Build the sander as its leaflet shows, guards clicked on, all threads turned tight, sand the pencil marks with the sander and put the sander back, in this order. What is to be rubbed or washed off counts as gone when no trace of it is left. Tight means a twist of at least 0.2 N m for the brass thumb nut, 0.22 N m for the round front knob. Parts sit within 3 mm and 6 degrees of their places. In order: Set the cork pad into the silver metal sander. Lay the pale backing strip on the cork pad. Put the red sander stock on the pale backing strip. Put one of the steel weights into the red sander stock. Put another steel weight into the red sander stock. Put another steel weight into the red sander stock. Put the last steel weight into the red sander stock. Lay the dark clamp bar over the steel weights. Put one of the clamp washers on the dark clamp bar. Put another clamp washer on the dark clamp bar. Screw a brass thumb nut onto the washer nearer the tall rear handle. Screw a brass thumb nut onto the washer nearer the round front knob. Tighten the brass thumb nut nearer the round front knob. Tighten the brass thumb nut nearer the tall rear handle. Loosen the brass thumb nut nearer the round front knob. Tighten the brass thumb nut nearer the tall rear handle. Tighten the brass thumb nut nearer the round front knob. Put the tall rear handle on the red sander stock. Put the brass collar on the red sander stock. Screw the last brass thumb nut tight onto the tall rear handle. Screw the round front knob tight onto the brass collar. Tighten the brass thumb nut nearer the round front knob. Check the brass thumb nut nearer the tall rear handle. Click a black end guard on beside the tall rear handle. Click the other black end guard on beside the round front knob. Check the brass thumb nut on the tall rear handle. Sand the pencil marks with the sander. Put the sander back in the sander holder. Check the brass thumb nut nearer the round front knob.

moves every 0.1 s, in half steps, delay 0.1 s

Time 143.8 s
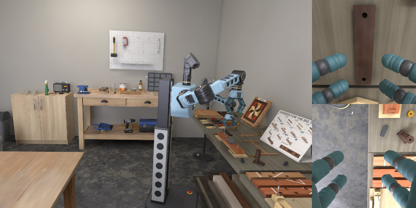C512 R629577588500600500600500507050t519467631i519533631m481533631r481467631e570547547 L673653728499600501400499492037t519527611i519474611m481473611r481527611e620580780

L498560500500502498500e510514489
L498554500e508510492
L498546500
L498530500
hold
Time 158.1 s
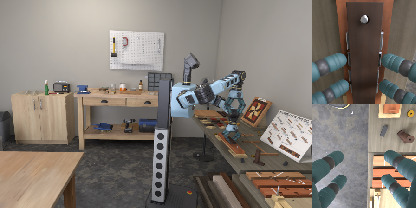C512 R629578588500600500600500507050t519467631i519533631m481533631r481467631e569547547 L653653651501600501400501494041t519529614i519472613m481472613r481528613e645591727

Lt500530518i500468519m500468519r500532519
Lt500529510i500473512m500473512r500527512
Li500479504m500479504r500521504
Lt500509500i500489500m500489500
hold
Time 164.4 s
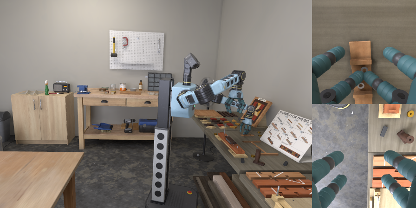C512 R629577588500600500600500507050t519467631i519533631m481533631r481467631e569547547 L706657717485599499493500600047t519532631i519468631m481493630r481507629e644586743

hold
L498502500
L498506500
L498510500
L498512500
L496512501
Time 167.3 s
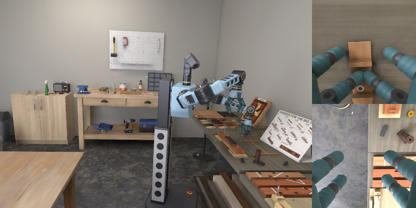C512 R629577588500600500600500507050t519467631i519533631m481533631r481467631e569547547 L706659717485599499493500600047t519532631i519468631m481493630r481506630e644587742

hold
hold
L496504501
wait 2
Lm500511494r500500501
Lm500515492r500492495
Lr500489494
hold
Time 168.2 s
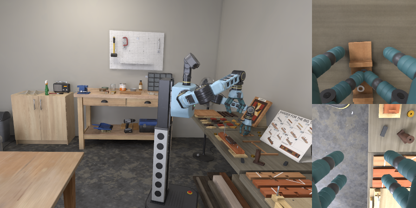C512 R629577588500600500600500507050t519467631i519533631m481533631r481467631e569547547 L706659717485599499493500600047t519532631i519468631m481495629r481507629e644587742

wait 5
L498492500
L499480502
L503470503
L509464502r500488494
L515468502
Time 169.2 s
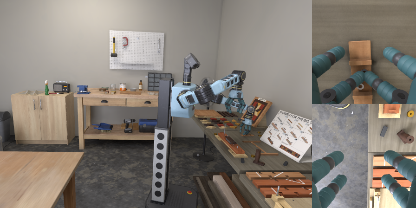C512 R629577588500600500600500507050t519467631i519533631m481533631r481467631e569547547 L707656717485599499493500600047t519532631i519468631m481495629r481507629e644586743

L519472502
L515480502
hold
hold
hold
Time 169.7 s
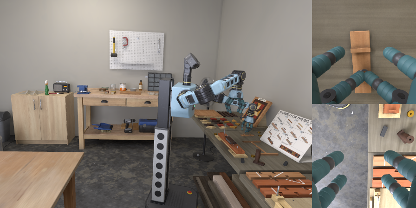C512 R629577588500600500600500507050t519467631i519533631m481533631r481467631e569547547 L710652717485599499493500600048t519532631i519468631m481495629r481507629e645584739

hold
L498490500
L498482499
L498468500
L493460498500502500500
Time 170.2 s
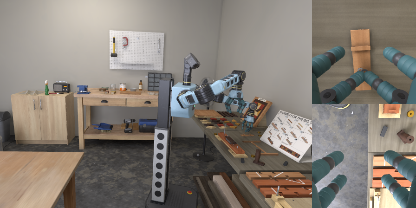C512 R629577588500600500600500507050t519467631i519533631m481533631r481467631e569547547 L710650717485599499493500600048t519532631i519468631m481495629r481507629e645583740

L475464483500512500500
L452474464500524500500
L423484439500538500500
L399486418498550500500e486500545
L381488404499560502500
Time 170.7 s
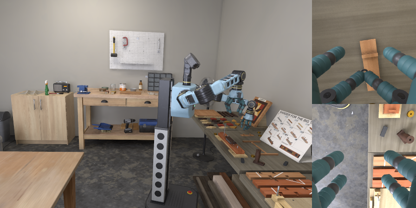C512 R629577588500600500600500507050t519467631i519533631m481533631r481467631e569547547 L701645709486599502510499599048t519532631i519468631m481495629r481507629e643582748

L372486398499566502500
L367486395499568502500
L366486393499568502500
L368486392499568502500
L368486392500568502500
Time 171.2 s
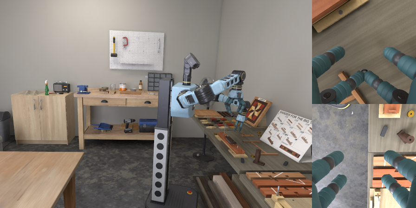C512 R629577588500600500600500507050t519467631i519533631m481533631r481467631e569547547 L676642689489599508553499585048t519532631i519468631m481495629r481507629e642583750

L376488399500564502500
L387488409500560502500
L408490426499548502500
L431492447499536502500e510502458
L457496469e508496473
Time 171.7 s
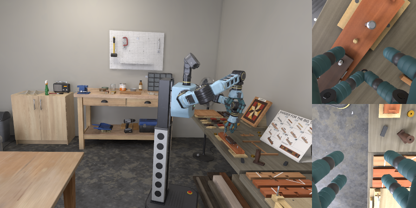C512 R629578588500600500600500507050t519467631i519533631m481533631r481467631e570547547 L656640672492599512581499559048t519532631i519468631m481495629r481507629e645585740

hold
hold
hold
hold
L485508499500502502500
L473514498
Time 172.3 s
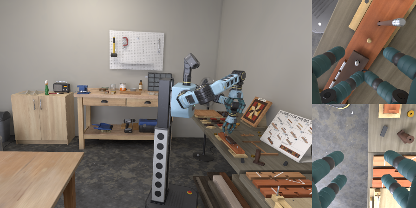C512 R629577588500600500600500507050t519467631i519533631m481533631r481467631e569547547 L653640670492599512583500556048t519532631i519468631m481495629r481507629e645584739

L472514497
hold
hold
hold
L499500502
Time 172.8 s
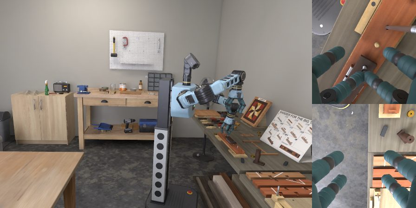C512 R629578588500600500600500507050t519467631i519533631m481533631r481467631e569547547 L650642669491599513583500555048t519532631i519468631m481495629r481507629e645585738

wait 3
L499500502
hold
hold
L499502502
L499506502
L499510502500500498500
L499512502
L499514502
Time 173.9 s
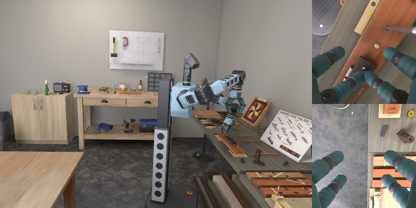C512 R629577588500600500600500507050t519467631i519533631m481533631r481467631e569547547 L650643670492599513583500555048t519532631i519468631m481495629r481507629e645586739

L499514502
L499514502
L499514502
L499498502
hold
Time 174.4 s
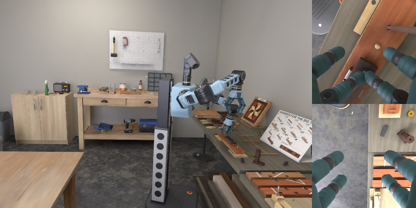C512 R629577588500600500600500507050t519467631i519533631m481533631r481467631e570547547 L650645669492599512583500555048t519532631i519468631m481495629r481507629e645587739

hold
hold
hold
hold
Lm500512494
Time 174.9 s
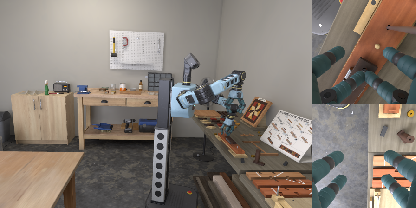C512 R629578588500600500600500507050t519467631i519533631m481533631r481467631e570547547 L650644670492599512583500555048t519532631i519468631m481495629r481507629e645586739

hold
hold
Lm500496500r500507500
Lm500490501r500507499
Lm500489502
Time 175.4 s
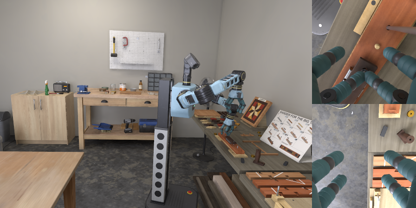C512 R629577588500600500600500507050t519467631i519533631m481533631r481467631e569547547 L650644670492599512583500555048t519532631i519468631m481495628r481508629e645586739

Lm500488503r500505500
Lm500496502r500501501
Lm500501501r500499502
hold
Lm500503500
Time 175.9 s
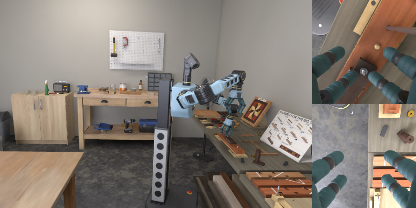C512 R629577588500600500600500507050t519467631i519533631m481533631r481467631e569547547 L650645670492599512583500555048t519532631i519468631m481485631r481513630e645587739

Lr500499501
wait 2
Lt500506500i500494500m500476500r500524500
Lt500518500i500482500m500464500r500536500
Lt500529500i500471500m500455500r500545500
Lt500528500i500471500m500462499r500538499
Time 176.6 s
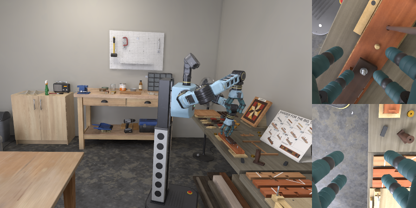C512 R629577588500600500600500507050t519467631i519533631m481533631r481467631e569547547 L650645670492599512583500555067t519543631i519459632m481465632r481535632e645586739

hold
Lm500488498
hold
hold
hold
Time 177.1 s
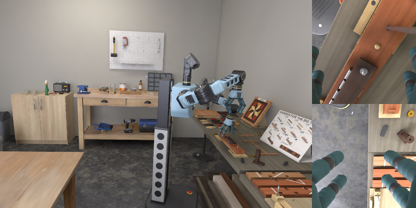C512 R629577588500600500600500507050t519467631i519533631m481533631r481467631e569547547 L650645670492599512583500555111t518566631i519434631m481434631r481566631e645586739

L499468502500494500500t500488500i500512500m500512500r500488500
L500434502500486500500
L507390504500470500500t500489500m500512500r500489500
L515366511500454500500t500489499i500510499m500511499r500490499e511432512
L535376524500428500500t500489500i500510500m500511500r500489500e506430525
L555406538500406500500t500489500i500511500m500511500r500489500e499442537
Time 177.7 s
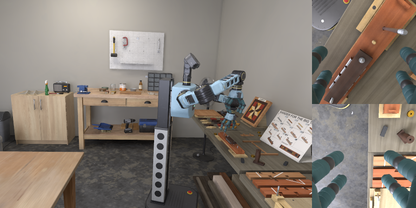C512 R629578588500600500600500507050t519467631i519533631m481533631r481467631e569547547 L651628670490599511573500569085t519550631i519448631m481449631r481551631e646578741

L572450548500388502500t500488500i500511500m500512500r500488500e491470546
L581484554500382502500t500488500i500511500m500512500r500489500e485490549
L586508557500380502500t500494500i500511500m500511500r500489500e483502547
L589520558500380500500t500495500i500505500m500505500r500495500e483508541
L589524558500380500500i500505500m500504500r500495500e483508539
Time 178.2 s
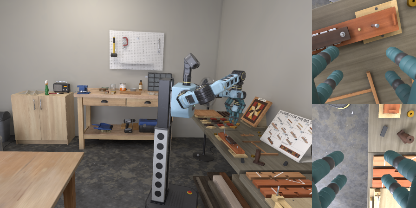C512 R629577588500600500600500507050t519467631i519533631m481533631r481467631e569547547 L666621679485599501505500600055t519535631i519463632m481465631r481536631e644575750

L587526559500378498500t500496499i500504499m500505499r500495499
L587524559501378498500t500489498i500516497m500516497r500484497
L587522561501378498500t500496499i500505499m500505499r500495499
L585520561501380498500t500502500i500499500m500497500r500502500
L585520561500380498500t500506501r500507501
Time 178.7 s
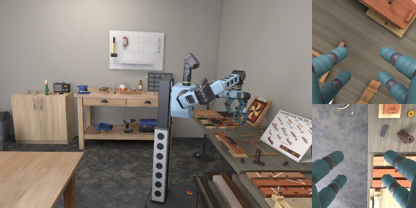C512 R629577588500600500600500507050t519467631i519533631m481533631r481467631e569547547 L684626690489599490429499571037t519527630i519474630m481475630r481525630e641576755

L585516559500380498500m500494501
L585514559500380498500
L583514560501380498500
L583512560501380498500
L583510560501378498500
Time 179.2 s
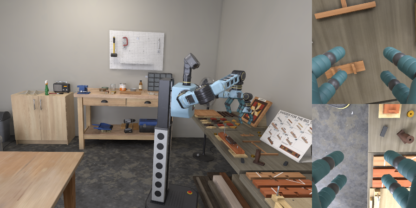C512 R629577588500600500600500507050t519467631i519533631m481533631r481467631e569547547 L701629702499599485400499496048t519532631i519468631m481468631r481532631e640578756

L580512558501378498500
L574518556501378498500e513496476
L565530548501380498500
L555544540501380498500
L543558531501382498500
